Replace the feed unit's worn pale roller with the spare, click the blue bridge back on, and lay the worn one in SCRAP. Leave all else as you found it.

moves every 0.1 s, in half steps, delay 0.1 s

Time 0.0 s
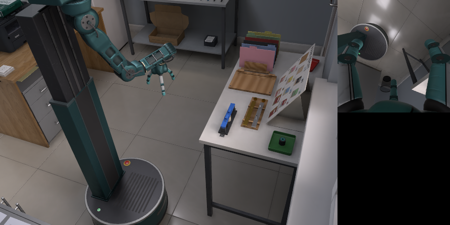C542 R461776617500600500593500463148t500416653i573542653m427542653e425715570

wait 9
R500500497500502500500
R498500482500510500500t500506500i495497500m505497500
R495498459500522500500t500512500i490494500m510494500
R490496427500540500500t500511500i490494500m510494500
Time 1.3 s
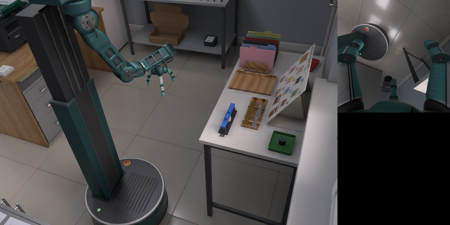C542 R460775613500600500590500456138t500422653i567539653m433539653e422717567

R485494396500556500500t500509500i491495500m509495500
R484492378500566500500t500506500i491495500m509495500
R481490374500568500500t500505500i491495500m509495500
R483486372498570499500t500505500i491495500m509495500
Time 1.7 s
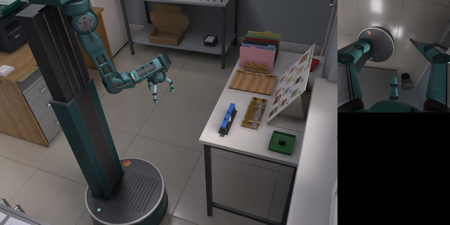C542 R457774590500600501562501421113t500433653i555532653m445532653e406721553

R483484372498570499500t500507500i491495500m509495500
R483486372497572500500t500508500i490494500m510494500
R483488372497572500500t500508500i490494500m510494500
R484490371497572500500t500508500i490494498m510494498
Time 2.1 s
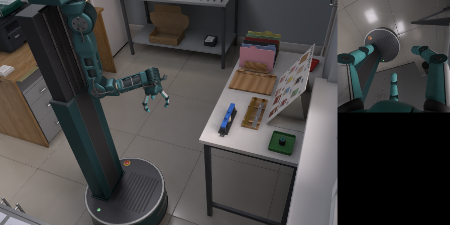C542 R453770563500600501514501401090t500442653i544525653m456525653e391721551

R485490369497570500500t500508499i490494492m510494492
R482492370497570500500t500508500i490494488m510494488
R477496373497572500500t500509498i495497493m504497493
R462500385496572502500t500512493i497498494m503498494
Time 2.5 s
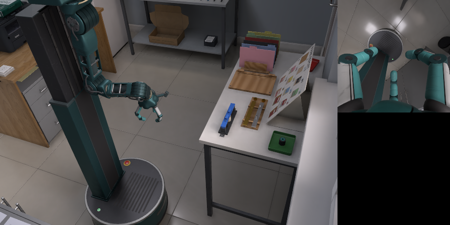C542 R449769536501600502463502407064t500452652i531518643m468518643e390721557

R441502397496570502500t500512489
R416506411496570502500t500506493
R398508425496572502500t500504494
R389510431496572502500t500502499i498499499m502499499
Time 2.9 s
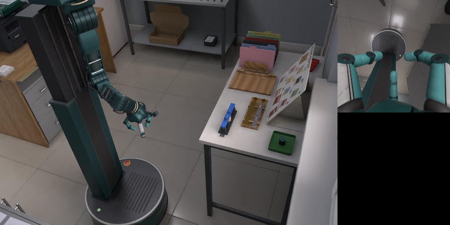C542 R433769517501600501422501438053t500464642i530517640m470517640e393720566

R387510432496570502500t500504501i493496497m507496497
R387506432498570503500t500500499i500500499m500500499
R388500430499570504500t500500498i502501501m498501501
R391488430499570504500t500499497
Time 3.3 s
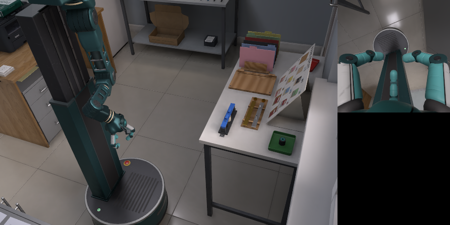C542 R409770503501600500401501485049t500466640i528516638m472516638e402720565

R389478431500570503500
R388470433499570502500
R390466434498568503500
R394464435499566504500
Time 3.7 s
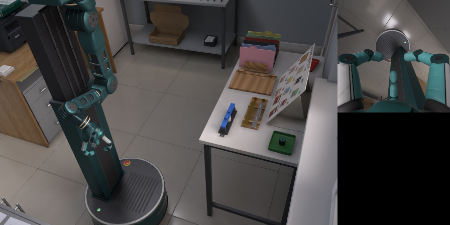C542 R386765489501600500406501535052t500466639i529517639m471517639e400721552

R402466441500560503500
R425474454500546503500
R450482470499530502500
R479492485499514502500
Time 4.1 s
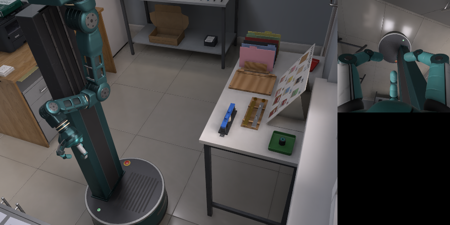C542 R370759480501600500424500565052t500466639i529517639m471517639e394721542

R493498495
hold
hold
B500500502
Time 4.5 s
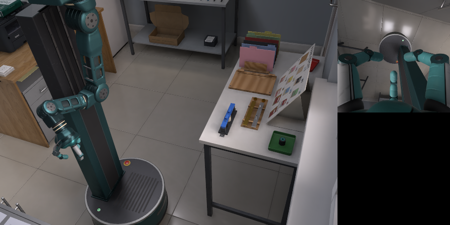C542 R370759479500600500425500566052t500466639i529517639m471517639e393721542

B501500506
B501500513
B502500521
B502500529
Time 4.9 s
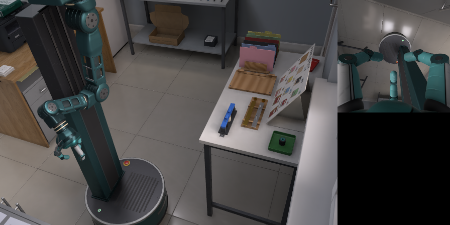C542 R372759479500600500423500564052t500466639i529517639m471517639e394721542

B503500535
R503500500 B504500542
B505500548
B505500554
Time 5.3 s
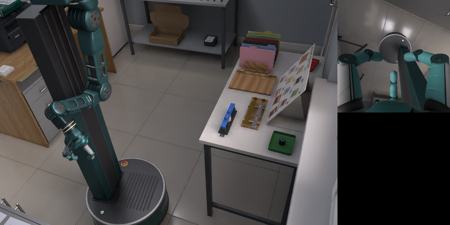C542 R384759478500600500416500554052t500466639i529517639m471517639e398721543

B505500559
B506500564
B506500569
B507500573
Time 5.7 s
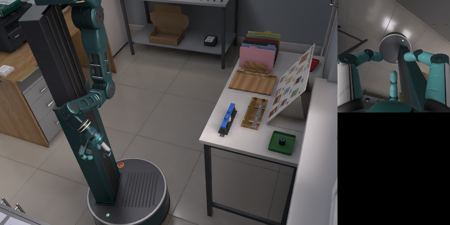C542 R401759479500600500407500537052t500466639i529517639m471517639e402721546

B507501577
B507501580
B507501583
B508501585
